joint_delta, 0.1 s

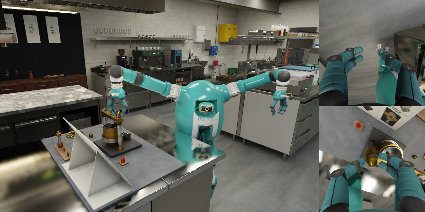R joints 123 92 -109 54 108 -105 100, 402 -618 265, -1 0 -100, -45 -89 0, 31, tips 0 -24 146, 12 23 146, -12 24 147. L joints 128 99 -104 109 -65 95 -42, 364 385 217, -1 0 -100, 27 -96 0, 40, tips 0 29 145, 12 -28 146, -12 -28 146. Torso joints 486. Base. Camera 1547 -525 658, -95 12 -30, 12 99 0

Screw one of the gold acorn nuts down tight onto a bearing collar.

R507502489506503504243500t500500499i500500500m500499499 L499499499499500499499501t500500500i500500500m500500500 B500500500
